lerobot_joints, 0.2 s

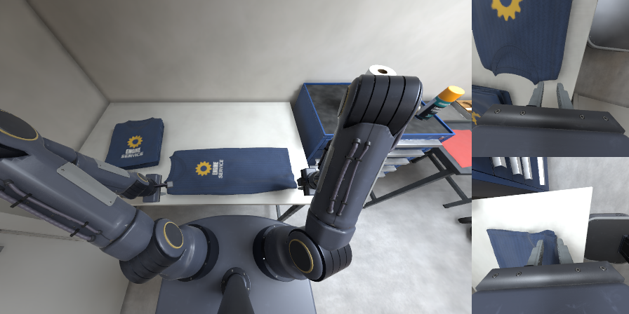R joints -15 39 -51 137 -65 -22 -50, 336 -306 889, 30 2 -96, -95 -3 -30, 27. L joints 29 24 -10 139 6 -9 -135, 309 340 888, 30 1 -95, -95 -3 -30, 26. Torso joints 588. Base. Head 0 57. Camera 42 1 1588, 54 0 -84, 0 -100 0
{"right_j1.pos": -15.0, "right_j2.pos": 38.6, "right_j3.pos": -51.4, "right_j4.pos": 137.2, "right_j5.pos": -65.3, "right_j6.pos": -21.6, "right_j7.pos": -49.8, "right_grip.pos": 25, "left_j1.pos": 29.3, "left_j2.pos": 24.1, "left_j3.pos": -9.6, "left_j4.pos": 138.9, "left_j5.pos": 6.2, "left_j6.pos": -9.2, "left_j7.pos": -134.7, "left_grip.pos": 23, "t1.pos": 587.9, "forward.pos": 0.0, "left.pos": 0.0, "turn_left.pos": 0.0, "pan.pos": 0.0, "tilt.pos": 57.2}

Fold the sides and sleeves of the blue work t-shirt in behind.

{"right_j1.pos": -13.0, "right_j2.pos": 32.8, "right_j3.pos": -45.1, "right_j4.pos": 134.3, "right_j5.pos": -87.9, "right_j6.pos": -11.0, "right_j7.pos": -27.3, "right_grip.pos": 27, "left_j1.pos": 19.3, "left_j2.pos": 23.1, "left_j3.pos": -17.8, "left_j4.pos": 137.3, "left_j5.pos": 11.0, "left_j6.pos": -3.7, "left_j7.pos": -135.7, "left_grip.pos": 27, "t1.pos": 588.1, "forward.pos": -0.1, "left.pos": 0.0, "turn_left.pos": 0.0, "pan.pos": 0.0, "tilt.pos": 57.2}
